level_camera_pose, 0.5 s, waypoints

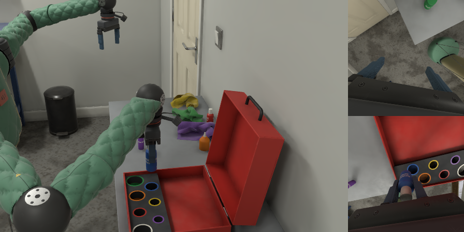R -69 694 1099, 0 100 0, 17 0 -99, 35. L -313 547 1891, 0 100 0, -50 0 -86, 110. Base. Camera 831, 0 45 90, 100 -1 0
R483673525500600500517500401035 L422637723500600500450500414110 B500500500

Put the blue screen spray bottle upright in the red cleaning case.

R483681518500600500517500401032
